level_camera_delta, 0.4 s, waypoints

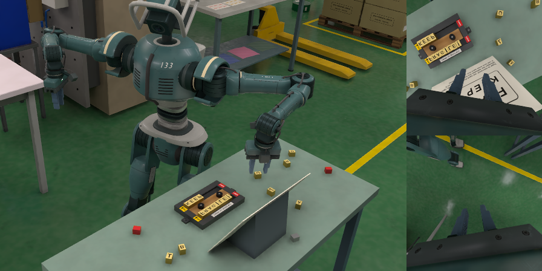R -516 903 1667, 1 100 0, -19 0 -98, 28. L 243 950 1352, -2 98 20, 100 0 10, 39. Base. Camera 1163, 3 52 85, 100 -6 0

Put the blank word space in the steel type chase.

R500500500500501499500 L577447432502462502500
